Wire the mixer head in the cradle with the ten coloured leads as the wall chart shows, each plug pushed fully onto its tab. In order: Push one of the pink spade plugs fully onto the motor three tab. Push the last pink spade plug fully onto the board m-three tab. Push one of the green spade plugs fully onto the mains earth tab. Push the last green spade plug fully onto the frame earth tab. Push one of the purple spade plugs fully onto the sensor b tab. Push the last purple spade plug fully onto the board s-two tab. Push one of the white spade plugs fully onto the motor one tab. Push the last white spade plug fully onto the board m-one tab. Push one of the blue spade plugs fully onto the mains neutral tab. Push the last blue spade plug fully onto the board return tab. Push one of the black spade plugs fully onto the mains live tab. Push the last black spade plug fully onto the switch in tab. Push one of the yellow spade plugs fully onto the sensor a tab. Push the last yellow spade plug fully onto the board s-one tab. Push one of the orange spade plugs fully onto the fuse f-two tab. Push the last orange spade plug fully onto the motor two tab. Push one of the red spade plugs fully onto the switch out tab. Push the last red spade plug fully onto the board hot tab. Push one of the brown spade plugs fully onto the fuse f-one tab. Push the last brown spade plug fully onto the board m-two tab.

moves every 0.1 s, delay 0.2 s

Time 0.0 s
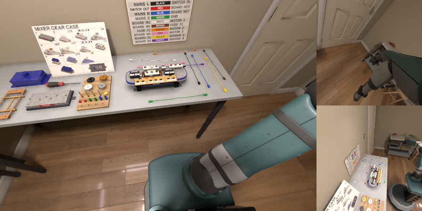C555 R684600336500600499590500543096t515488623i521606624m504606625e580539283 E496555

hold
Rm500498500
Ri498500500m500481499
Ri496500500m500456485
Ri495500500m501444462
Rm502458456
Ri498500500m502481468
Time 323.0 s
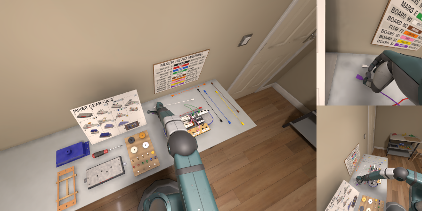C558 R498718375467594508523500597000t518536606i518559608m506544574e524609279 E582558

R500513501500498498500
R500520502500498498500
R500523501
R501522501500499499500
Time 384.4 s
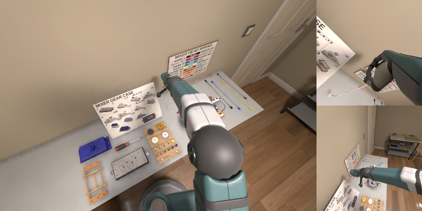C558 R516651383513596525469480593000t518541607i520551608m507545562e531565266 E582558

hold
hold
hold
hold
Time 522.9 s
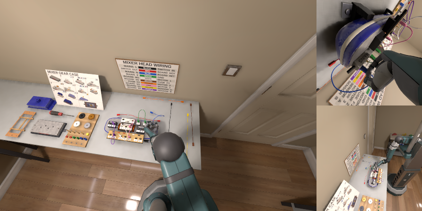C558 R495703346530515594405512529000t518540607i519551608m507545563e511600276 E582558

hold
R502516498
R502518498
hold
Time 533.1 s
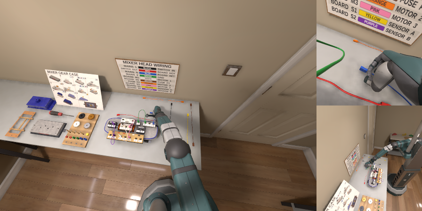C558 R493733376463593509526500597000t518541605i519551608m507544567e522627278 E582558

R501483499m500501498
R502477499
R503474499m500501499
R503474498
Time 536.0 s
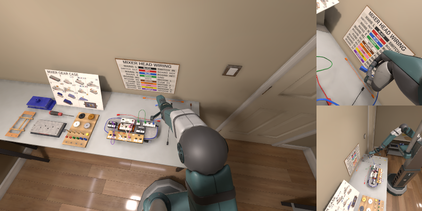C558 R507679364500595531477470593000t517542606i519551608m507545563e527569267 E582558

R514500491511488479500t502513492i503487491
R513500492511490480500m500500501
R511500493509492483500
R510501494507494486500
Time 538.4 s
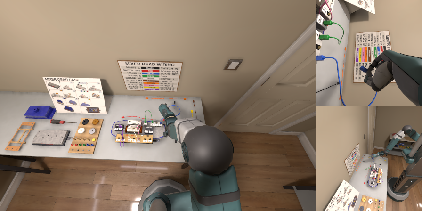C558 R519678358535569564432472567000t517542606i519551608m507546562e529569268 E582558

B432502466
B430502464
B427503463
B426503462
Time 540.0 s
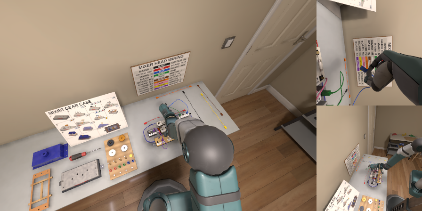C558 R519678358535569564432472567000t517542606i519551608m507546562e529569268 E582558

B463501483
R500500500 B469501485
B475501487
B481501491
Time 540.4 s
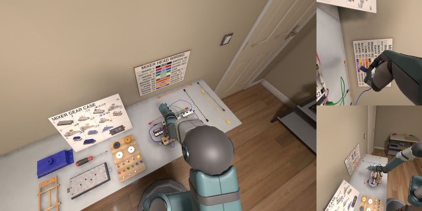C558 R519678358535569564432472567000t517542606i519551608m507546562e529569267 E582558

B487501494
hold
hold
hold
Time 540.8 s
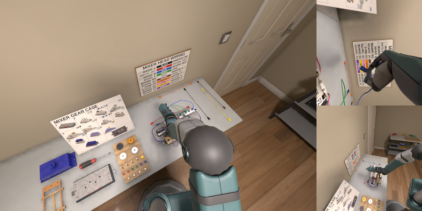C558 R519678358535569564432472567000t517542606i519551608m507546562e529569267 E582558

hold
hold
hold
hold
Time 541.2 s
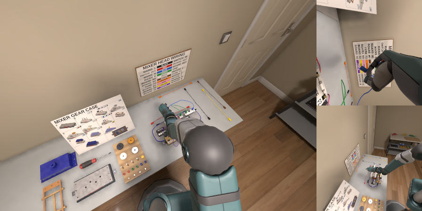C558 R519678358535569564432472567000t517542606i519551608m507546562e529569267 E582558

hold
hold
B500500500
R502500499
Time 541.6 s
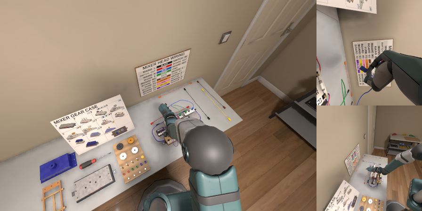C558 R519678358535569564432472567000t517542606i519551608m507546562e529569267 E582558

R509500497501500497500
R518499493502500495500
R530499489504501491500
R540500485505502488500
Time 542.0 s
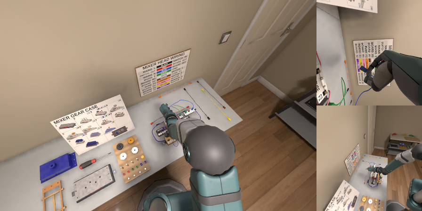C558 R523678357538566565431474567000t517542606i519551608m507546562e530568267 E582558

R547501483505503486500
R551500483505503485500
R553500482505504484500t502514491i503486490
R552501482504504484500t502513492i503487491
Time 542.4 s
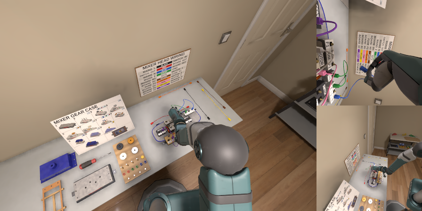C558 R542677350551553568429483568000t517542606i519551608m507546562e538568268 E582558

R547503485503504485500t502514491i503486490
R542505487503504487500t502513492i503487491
R533510489502504490500
R525514492501503493500
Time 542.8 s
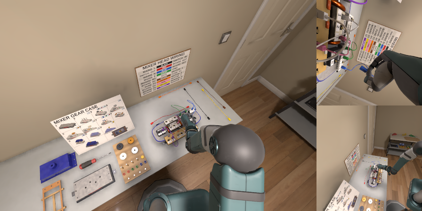C558 R559678344564538567430493571000t517542606i519551608m507546562e545569269 E582558

R515514496501502496500
R507513498
R502508499500500499500
hold
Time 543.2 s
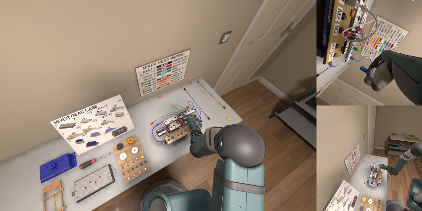C558 R568683341569531565432498573000t517542606i519551608m507546562e550575271 E582558

hold
hold
R500501500
R500505500499500499500
R500511500499499498500
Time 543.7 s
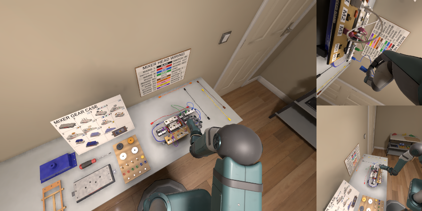C558 R569684341569531565432499573000t517542606i519551608m507546562e551578272 E582558

R499517500498499497500
R499522500498499496500
R499523500498499496500
R499521500498499497500
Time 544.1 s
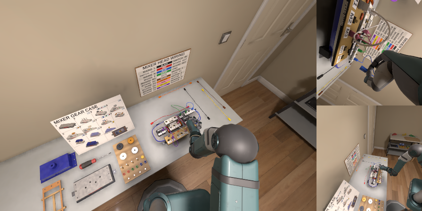C558 R568690341570530565431503572000t517542606i519551608m507546562e551583275 E582558

R499518500
R499514500
R500510500t502515490i503486489
R500508499t503517488i504484487
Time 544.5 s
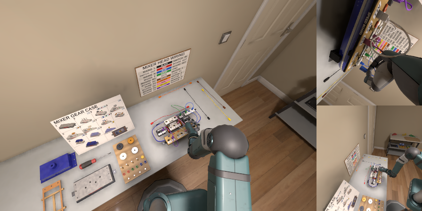C558 R568698342570529566430506571000t517542606i519551608m507546562e551589277 E582558

R500506499t504520486i505481485
R499505500t504522483i505479482
R499504500t505524481i506478480
R499504499t505526478i506476477
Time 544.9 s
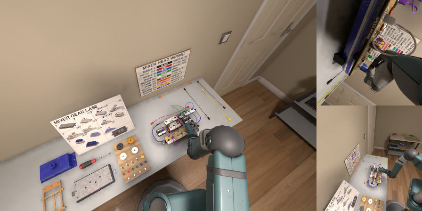C558 R569701342570529565430506572000t517542606i519551608m507546562e551592277 E582558

hold
hold
hold
R500505496
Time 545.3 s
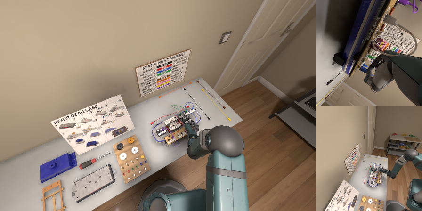C558 R568701342570529565430506572000t517542606i519551608m507546562e551593278 E582558

R500506494
R500506494
hold
hold
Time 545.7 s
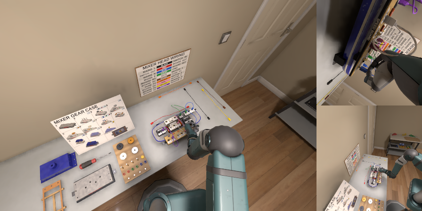C558 R568702341570529565430506572000t517542606i519551608m507546562e551593278 E582558

hold
R498505497
R498505496
hold
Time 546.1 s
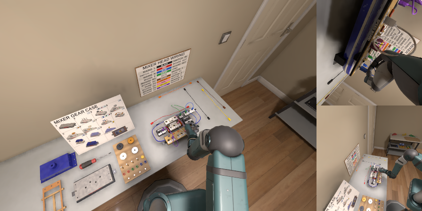C558 R568702341570529565430506572000t517542606i519551608m507546562e551593278 E582558

hold
R501505499
R502505500
hold
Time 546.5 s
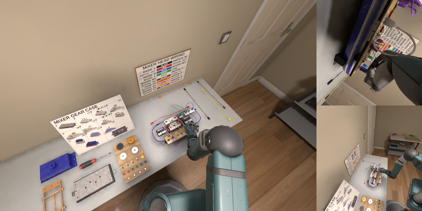C558 R568702341570529566430506572000t517542606i519551608m507546562e551593278 E582558

hold
R499505497
R497505496
hold
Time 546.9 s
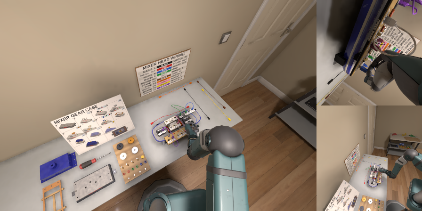C558 R569702341570529565431506572000t517542606i519551608m507546562e551593278 E582558

hold
R501505499
R503505500
hold
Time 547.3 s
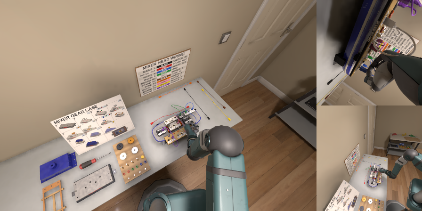C558 R568702341570529566430506571000t517542606i519551608m507546562e551593278 E582558

hold
R500505498
R499505497
hold
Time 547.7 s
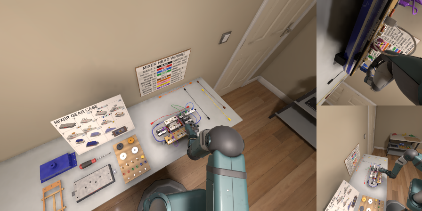C558 R569702341570529565431506572000t517542606i519551608m507546562e551593278 E582558

hold
R500507497
R499508496
R499510496
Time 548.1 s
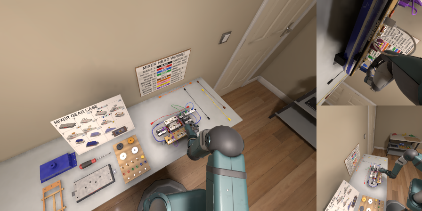C558 R568702341570529566430506572000t517542606i519551608m507546562e551593278 E582558

R500511496
R500513496
R499514496
hold
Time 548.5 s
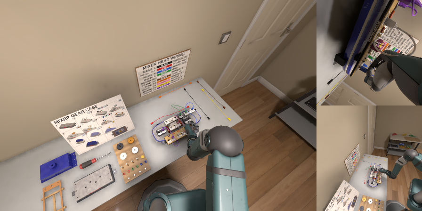C558 R568702341570528566430505572000t517542606i519551608m507546562e551594278 E582558

hold
hold
R499515495
R499517494
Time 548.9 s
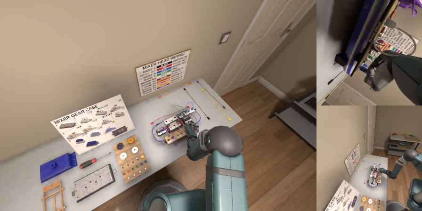C558 R568702341570528566430505572000t517542606i519551608m507546562e551594279 E582558

hold
hold
R499516495
R499517495
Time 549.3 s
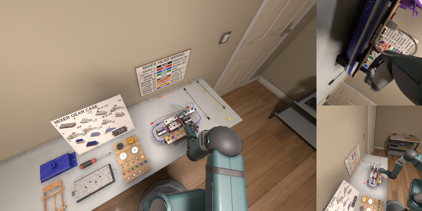C558 R568703341570528566430505572000t517542606i519551608m507546562e551595279 E582558

hold
hold
R499511497
R499506498
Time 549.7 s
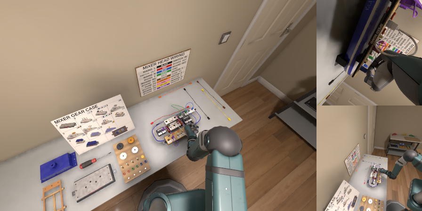C558 R568703341570528566431505572000t517542606i519551608m507546562e552595279 E582558

R500501500
R500498500
R500497500
hold
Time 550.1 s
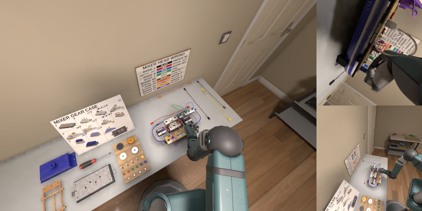C558 R568703340570530565430506572000t517542606i519551608m507546562e551593278 E582558

R499499500
R499500500
hold
R500500500
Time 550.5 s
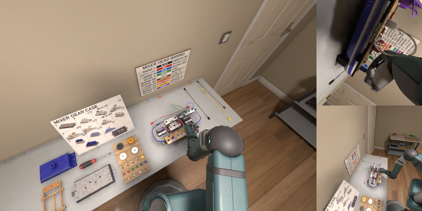C558 R568703340570529565430506572000t517542606i519551608m507546562e551593278 E582558

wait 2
Rt505525479m500499501
Rt503518486i504483485m500499503
Rt502503496i501498495m500498507
Rt500490500i498511499m500499509
Rt500487502i498513500m500499506
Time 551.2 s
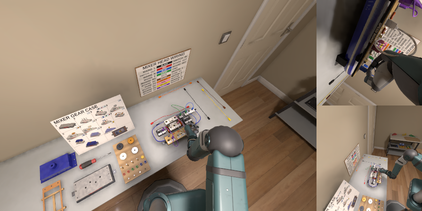C558 R568703340570529565430506572000t517542606i519551608m507545564e551594278 E582558

Rt500486502i498513500
Rt500494500i499505500m500500502
Rt500499499m499500503
R499500499i500498500
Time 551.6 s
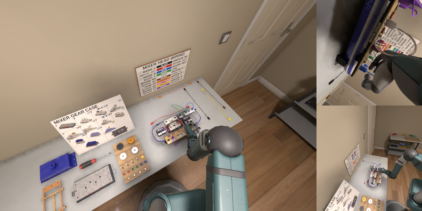C558 R568702340570529565430506572010t518529607i518565607m507543571e551593278 E582558

R495497495500499499500t500501500
R490492491500498500500
R487483488500498502500
R488475488499500506500
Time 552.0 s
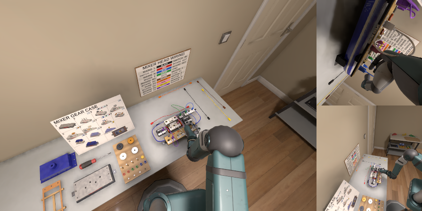C558 R567702339569529566430507571009t518530606i518564607m506543574e551593277 E582558

R492465492496503514500
R495460496494507521500
R499463499493510525500
R501471501493512527500
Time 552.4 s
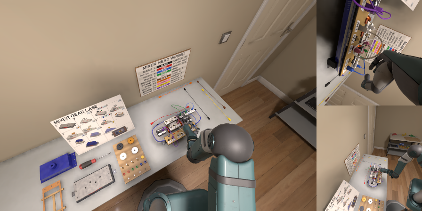C558 R562690335566541563431499572008t518530606i518564607m506543574e548580273 E582558

R503478503493514527500
R504482504493514526500
R505484504494515524500
R504486504495514522500
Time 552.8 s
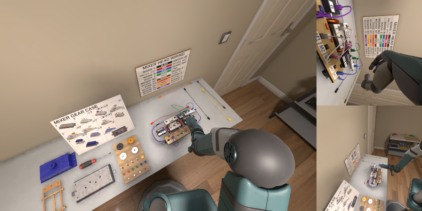C558 R562680335554571546449483584008t518530606i518564607m506543574e548561263 E582558

R504488503496513519500
R504489503496513517500
R503490503496512515500
R503492502497510513500
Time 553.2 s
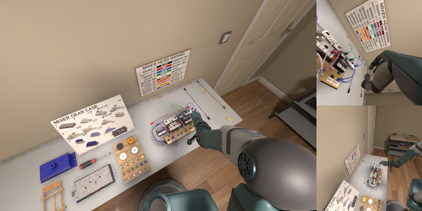C558 R563675335537588531473478594008t518530606i518564607m506543574e549554256 E582558

R502494501498508510500
R502495501498507508500
R502496501498506507500
R501497501499504505500
